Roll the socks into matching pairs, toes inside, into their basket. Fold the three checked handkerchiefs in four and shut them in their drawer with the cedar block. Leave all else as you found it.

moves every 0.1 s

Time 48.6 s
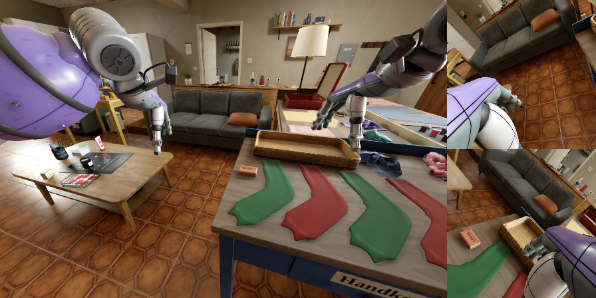C529 R566537331500600500487500599096t515488623i521606624m504606625r487607622e612494245 L460544340500600500513500401096t515512623i521394624m504394625r487393622e408528275 E493529

hold
E490502
E465508
E432516
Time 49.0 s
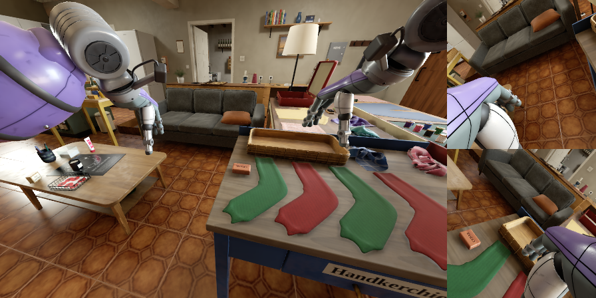C530 R557536336500600500480500598096t515488623i521606624m504606625r487607622e610494254 L451544337500600500521500402096t515512623i521394624m504394625r487393622e404527268 E488530

E402524
E388527
E393526
E416520
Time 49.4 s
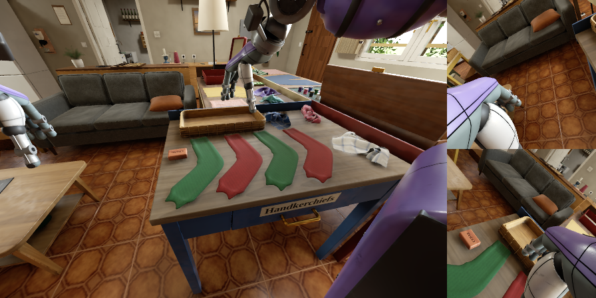C536 R510534350500600500443500582096t515488623i521606624m504606625r487607622e591491295 L412542309500600500557500418096t515512623i521394624m504394625r487393622e396525227 E465536

E450512
hold
hold
hold
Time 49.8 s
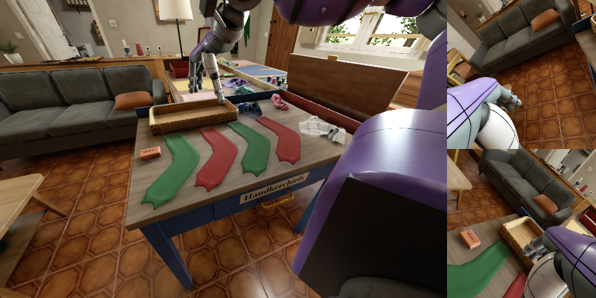C538 R489533350500600500429500571096t515488623i521606624m504606625r487607622e578490310 L399541293500600500571500429096t515512623i521394624m504394625r487393622e398524209 E455538

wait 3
E504503
E524521
E554548
E586576
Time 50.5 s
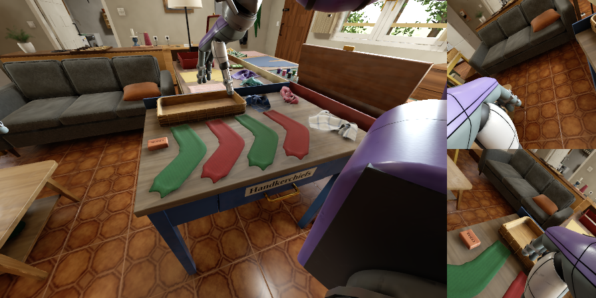C542 R499531351500600500436500577096t515488623i521606624m504606625r487607622e585489304 L405539302500600500564500424096t515512623i521394624m504394625r487393622e396523219 E460542

E605593
E606592
E587576
E553547
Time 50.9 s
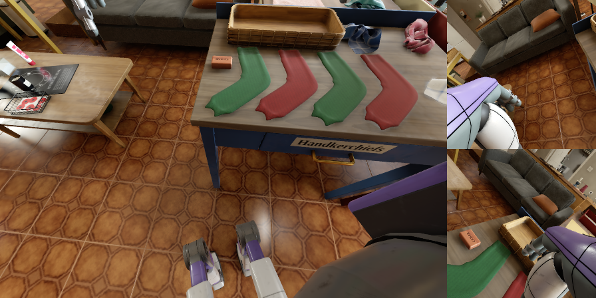C564 R551524345500600500474500597096t515488623i521606624m504606625r487607622e609481266 L445532340500600500526500403096t515512623i521394624m504394625r487393622e402515269 E485564

hold
hold
hold
hold
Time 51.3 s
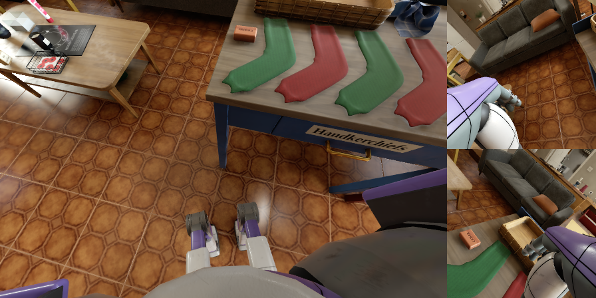C569 R560523342500600500482500598096t515488623i521606624m504606625r487607622e611480258 L454530346500600500518500402096t515512623i521394624m504394625r487393622e405514278 E490569

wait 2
R500499500 L500499500
R500495500e501497500 L500495500e503503502
R500488499e501490499 L500487499e506503504
R500481499e500483498 L500481499e508497504
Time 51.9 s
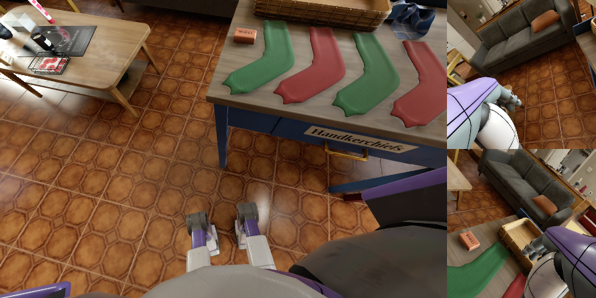C569 R560522342500600500483500598096t515488623i521606624m504606625r487607622e611481259 L454530346500600500518500402096t515512623i521394624m504394625r487393622e407517280 E490569

R500475499e499479498 L500476500e510492504
R500475500501500500500e499479498 L500475500e509490503
R500477501e499479498 L501476500501500500500e508488502
R500479500500500500500e499479499 L500479500e506487501
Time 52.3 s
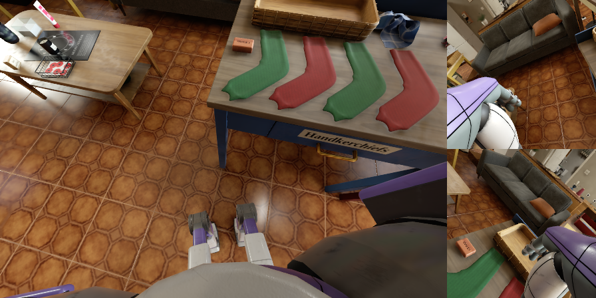C569 R560520344500600501483499598096t515488623i521606624m504606625r487607622e610481260 L454527349500600501518501402096t515512623i521394624m504394625r487393622e410522284 E490569

R500478500e499479499 L500479500e507486501
R500479500e499479499 L500480500e507486501
R500480500e499479499 L500480500e507486501
R500480500e499480499 L500481500e507486501
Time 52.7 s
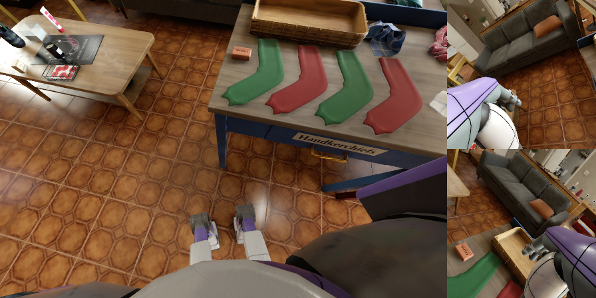C569 R560520346500600501482499598096t515488623i521606624m504606625r487607622e609481262 L454527350500600501518501402096t515512623i521394624m504394625r487393622e412525286 E490569

R500479501e499479500 L500479501e508486501
R500483501e499479500 L500483501e508488501
R500489501e500482500 L500489501499500500500e507493500
R500496500499500500500e500491501 Le507501501
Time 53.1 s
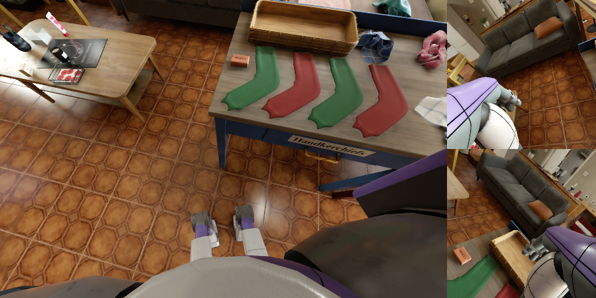C569 R559522348500600501483499598096t515488623i521606624m504606625r487607622e608481264 L453529353500600500518500402096t515512623i521394624m504394625r487393622e415529288 E490569

L500501500
hold
R500498500
hold
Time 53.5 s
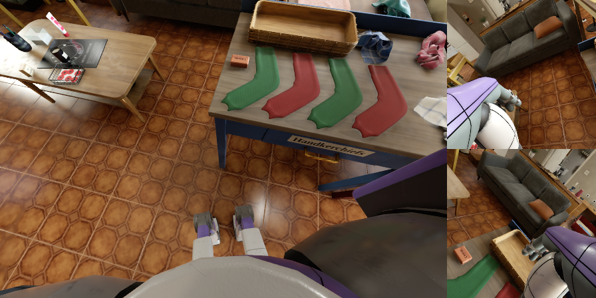C569 R559522348500600500482500598096t515488623i521606624m504606625r487607622e608480264 L453530353500600500518500402096t515512623i521394624m504394625r487393622e416530288 E490569

L500499500
B503496493
B507490479
B512482463
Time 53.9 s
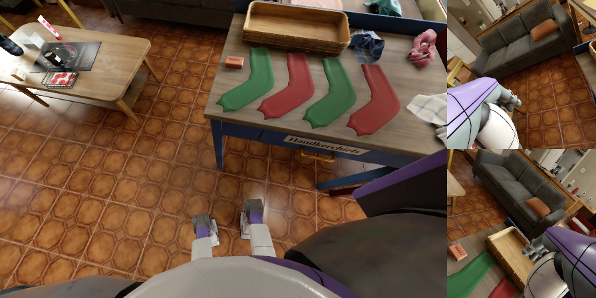C569 R560522348500600500483500598096t515488623i521606624m504606625r487607622e608480265 L453530353501600500518500402096t515512623i521394624m504394625r487393622e415530287 E490569

B516475451
B520470440
B521467434
B521467434
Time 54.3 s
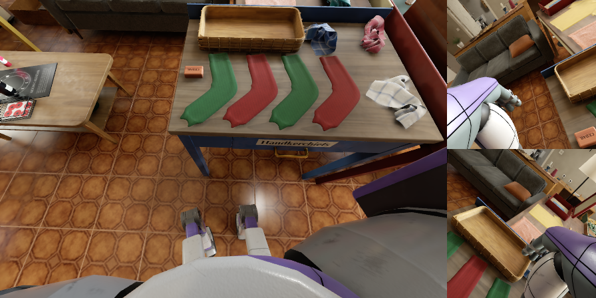C569 R559522348500600500482500598096t515488623i521606624m504606625r487607622e606480265 L453530353500600500518500402096t515512623i521394624m504394625r487393622e413530284 E490569

B520468436
B518472445
B515478455
B511484467
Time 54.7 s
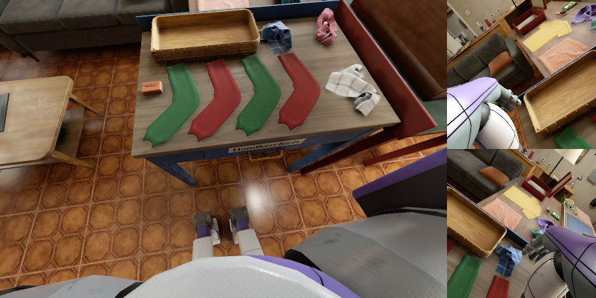C569 R559522348500600500482500598096t515488623i521606624m504606625r487607622e607480264 L453530353500600500518500402096t515512623i521394624m504394625r487393622e414529286 E490569

B505492483
hold
hold
hold
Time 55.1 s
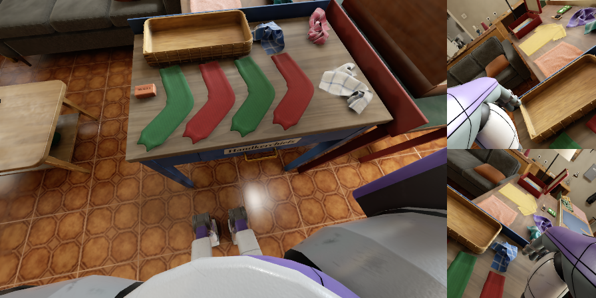C569 R559522348500600500482500598096t515488623i521606624m504606625r487607622e609480264 L453530353500600500518500402096t515512623i521394624m504394625r487393622e417530289 E490569

hold
hold
hold
hold
E501496
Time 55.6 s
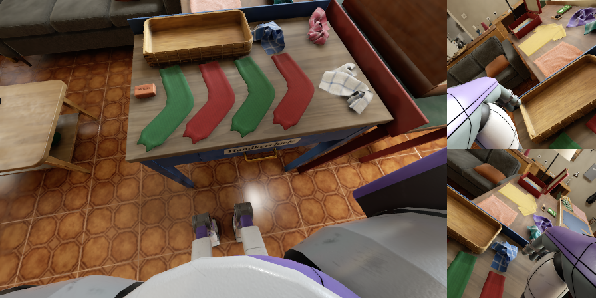C569 R559522348500600500482500598096t515488623i521606624m504606625r487607622e608480264 L453530353500600500518500402096t515512623i521394624m504394625r487393622e416530288 E490569

E505479
E511451
E516424
E518415
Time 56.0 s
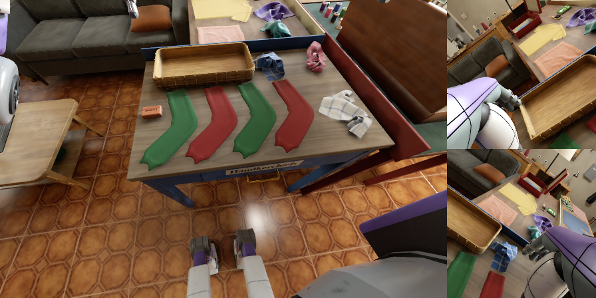C562 R562524345500600500485500599096t515488623i521606624m504606625r487607622e609482259 L457532352500600500515500401096t515512623i521394624m504394625r487393622e418531288 E491562

E515428
hold
hold
hold
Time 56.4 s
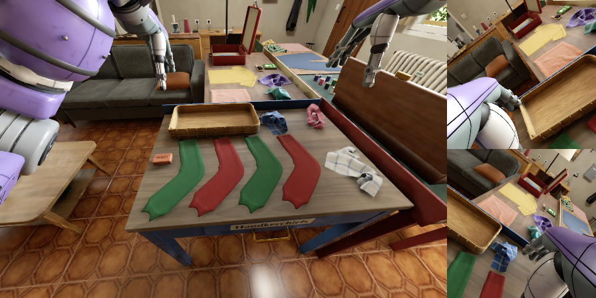C545 R569530337500600500491500600096t515488623i521606624m504606625r487607622e611488248 L464537350500600500509500400096t515512623i521394624m504394625r487393622e421537290 E495545

hold
hold
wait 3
R504500500500501500500
R511500500501503501500
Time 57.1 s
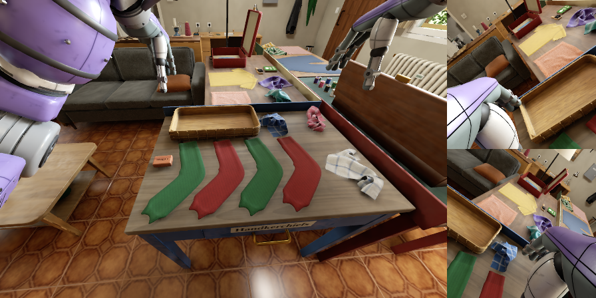C545 R570530337500600500492500600096t515488623i521606624m504606625r487607622e611488248 L464537350500600500509500400096t515512623i521394624m504394625r487393622e421537290 E495545

R519499500501504502500
R526500499502506503500e509509489
R533502499502508504500e512513486
R539505498502509505500e514518485
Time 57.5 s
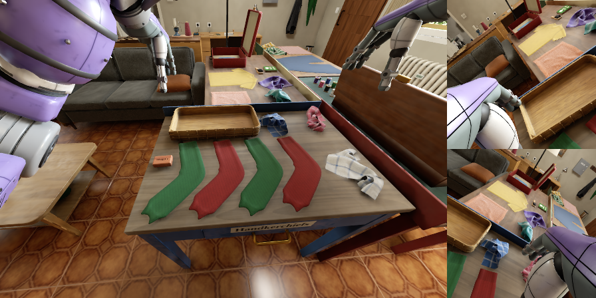C545 R580530337495600503501497600096t515488623i521606624m504606625r487607622e615493244 L464537350500600500509500400096t515512623i521394624m504394625r487393622e421537290 E495545

R543510497502510506500e516523484
R543515496502511507500e516528485
R543521497501511508500e516534488
R538528498500509508500e514537492
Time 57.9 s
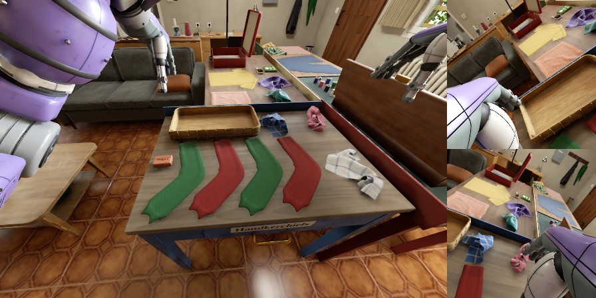C545 R599536335485599507517496598096t515488623i521606624m504606625r487607622e622505237 L464537350500600500509500400096t515512623i521394624m504394625r487393622e421537290 E495545

R530534500499508509500e512540496
R520539504498506509500e509543502
R508543509498503509500e506545509
R495546514497501509500e501545515
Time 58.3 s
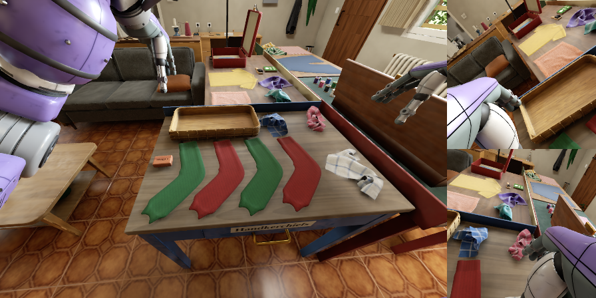C545 R607553337472596507526501597096t515488623i521606624m504606625r487607622e626524238 L464538350500600500509500400096t515512623i521394624m504394625r487393622e421537290 E495545

R482543519497498507500e497542524
R470543523496495506500e492538531
R459533527498493504500e488529535
R448528529498491501500e483525541
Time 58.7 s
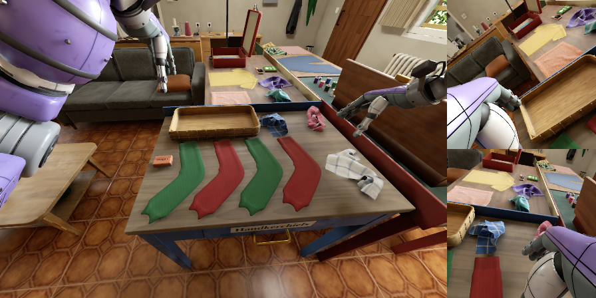C545 R595570347462593500519508598096t515488623i521606624m504606625r487607622e623540250 L464537350500600500509500400096t515512623i521394624m504394625r487393622e421537290 E495545

R443521529499489498500e479519544
R442512527500488496500e477509543
R441505526501488494500e475501542
R443499523502488492500e474495539
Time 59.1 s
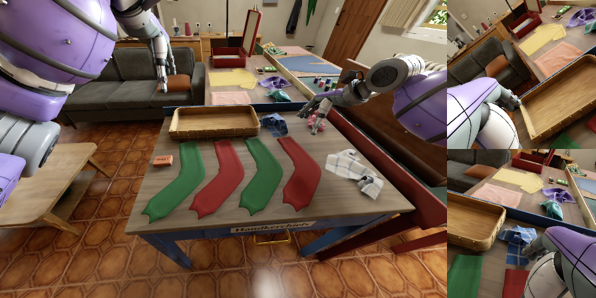C545 R570576359468595493502508600096t515488623i521606624m504606625r487607622e613545270 L464537350500600500509500400096t515512623i521394624m504394625r487393622e421537290 E495545

R446494520503489491500e474490536
R451491517504490490500e474486533
R457489514505490489500e476485527
R463488512505491489500e477484523
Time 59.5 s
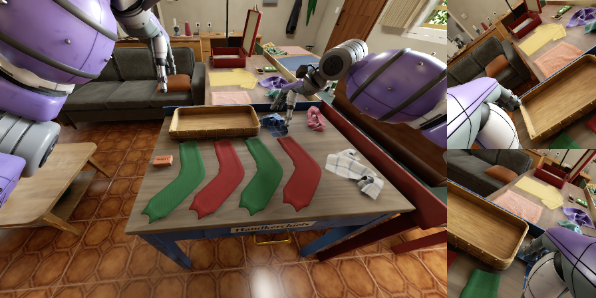C545 R549573366484598494487504599096t515488623i521606624m504606625r487607622e602540284 L464537350500600500509500400096t515512623i521394624m504394625r487393622e421537290 E495545

R470488510504493490500e480484518
R477489507504495492500e484484514
R483491505504496493500e488486510
R488493504503497495500e491491507
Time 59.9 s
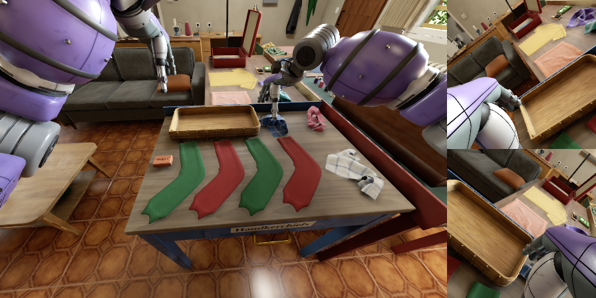C545 R539568370498600499478501598096t515488623i521606624m504606625r487607622e594533291 L464537350500600500509500400096t515512623i521394624m504394625r487393622e421537290 E495545

R494496502e495494504
Re498499501
R500499500500500500500
hold
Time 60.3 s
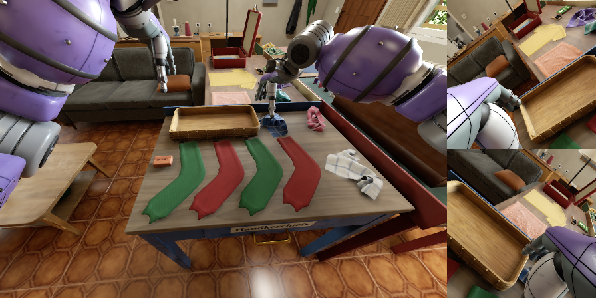C545 R537567371500600500477500597096t515488623i521606624m504606625r487607622e593532292 L464538351500600500509500400096t515512623i521394624m504394625r487393622e421537290 E495545

hold
R500507500t500502501i500498501m500498500r500498500 L513512492500504500500t500498501i500502501m500502500r500502500e493501497
R500513500t500507501i500493501m500492500r500492500 L527523483500509500500t500493501i500507501m500508500r500508500e489502495
R500516500t500511501i500489501m500488500r500488500 L532528480500511500500t500489501i500511501m500512500r500512500e487499494
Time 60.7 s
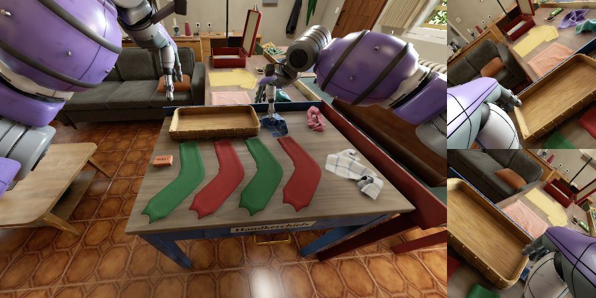C545 R537570370500600500477500597096t515490624i521603625m504604625r488604622e593533292 L470543347500600500502500400096t515509624i521397625m504396625r488396622e419538288 E495545

R500514500t500512501i500487500m500488500r500488500 L531527480500511500500t500488500i500513500m500512500r500512500
R500516500t500512500i500489500m500488500r500488500 L532529479499511499500t500488500i500511500m500512500r500512500
R501515501t500512500i500488500m500488500r500488500 L533528480499511499500t500488500i500512500m500512500r500512500
R501515501t500511500i500494500m500488500r500489500 L532528480500510500500t500493500i500506500m500512500r500511500
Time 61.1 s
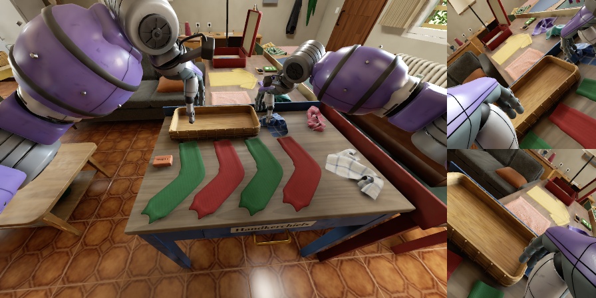C545 R537576371500600500477500597071t515504625i521589625m504590625r488590622e593536291 L482553339500600500488500401071t515496624i521411625m504410625r488410622e419542288 E495545

R500515500t500505500i500495500m500495500r500495500 L531528480500510500500t500494500i500505500m500505500r500505500
R500515499t500504500i500496500m500496500r500497500 L531528480500511500500t500495500i500504500m500504500r500504500
R500515500t500504500m500499500 L531527481500511500500t500494500m500501500
R500516500t501518498i500489499m500494499e500503499 L532527480500511499500t501481498i500511499m500506499e511514501
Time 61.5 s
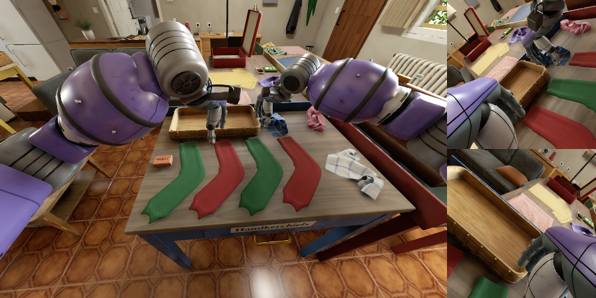C545 R537582371500600500477500597055t515512624i521582625m504582625r488582622e593539291 L496565330500600500472500404055t515488624i521418625m504419625r488418622e424550288 E495545

R500515500t500502500i500498500m500499500r500499500 L532528480499511499500t500496500i500502500m500502500
R500515500t500497500i500501500 L531529480499511500500t500503500i500499500m500499500
R500515500 L531528480500510500500
R500516500 L532528480500510500500m500498500
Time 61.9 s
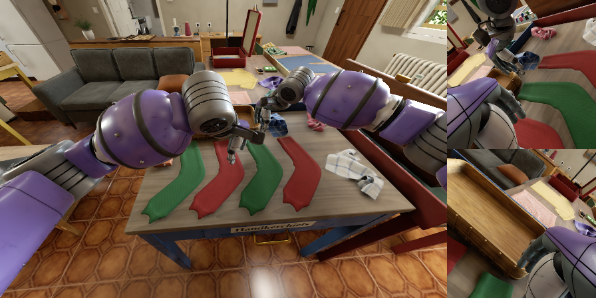C545 R537590371500600500477500597050t515515624i521579625m504580625r488581622e593542290 L511579321500600500455500411049t515484624i521421625m504420625r488419622e430557288 E495545

R500515500i500501500 L531527481500511500500i500499500
R500515500 L532528480500511500500
R500515500 L529527481500510499500
R500514500 L517524489500506499500
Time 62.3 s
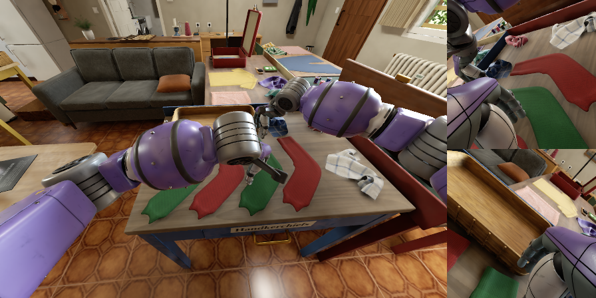C545 R537596371500600500477500597051t515514624i521580625m504580625r488581622e593544290 L525591312500600500442500419051t515486624i521420625m504419625r488419622e438564288 E495545

R500514500 L506523496
R500513500 L500521500e497508495
R500514500 L500521500e496507495
R500514500 L500521500e498509494
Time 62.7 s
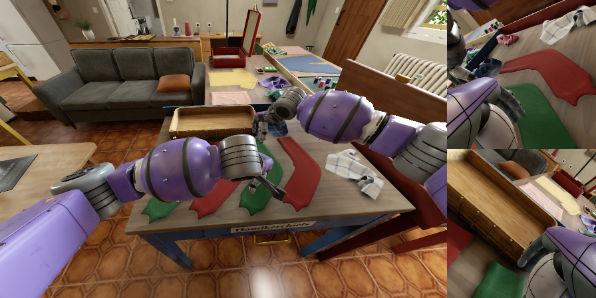C545 R537603371500600500477500597051t515514624i521580625m504580625r488581622e592547290 L526601311500600500440500420051t515486624i521420625m504419625r488419622e438568286 E495545

R500512500 L500520500e499514492
R500508500 L499512500e500512493
L500504500
L500500500
